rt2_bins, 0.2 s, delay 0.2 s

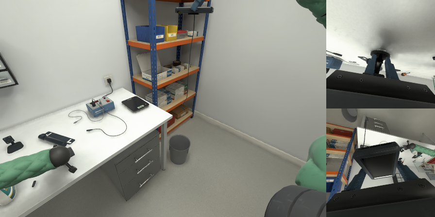R 678 -440 1458, 35 38 -86, -74 68 0, 87. L 814 242 784, 67 24 -71, -34 94 0, 26. Base. Camera 142 -41 1433, 75 -36 -56, -44 -90 0

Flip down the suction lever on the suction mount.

0 128 128 128 128 128 128 93 126 128 135 128 128 128 195 128 128 128
